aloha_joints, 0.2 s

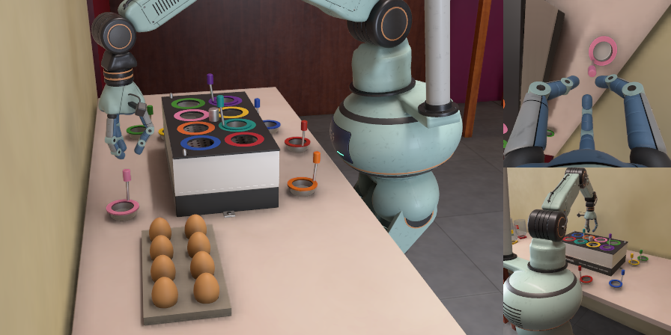R joints -17 51 60 -3 63 23, 607 181 140, -2 -2 -100, 100 -9 -1, 30, tips 0 -22 147, 20 12 146, -20 12 147. Torso joints 284. Base. Camera 584 1468 655, -17 -90 -41, -98 19 -1
[-0.289, 0.885, 1.048, -0.053, 1.106, 0.399, 0.21, 0.000, -0.022, 0.147, 0.020, 0.012, 0.146, -0.020, 0.012, 0.147, 0.284, 0.000, 0.000, 0.000]

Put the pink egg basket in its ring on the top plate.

[-0.294, 0.918, 1.015, -0.050, 1.096, 0.404, 0.21, 0.000, -0.023, 0.147, 0.019, 0.012, 0.146, -0.020, 0.011, 0.146, 0.284, 0.000, 0.000, 0.000]
